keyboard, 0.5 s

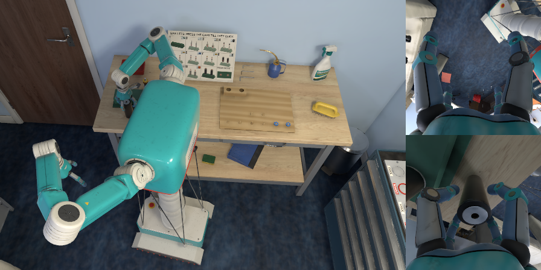R -390 1449 1196, 0 100 0, -23 0 -97, 63, tips 0 -38 123, 38 0 123, 0 38 123, -38 0 123. L -494 1159 570, 0 100 -1, 23 1 97, 126, tips 0 73 123, 73 0 123, 0 -73 123, -73 0 123. Base. Camera 1552, 2 83 56, 100 -3 0

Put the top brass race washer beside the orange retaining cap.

R> d1 r42 w1
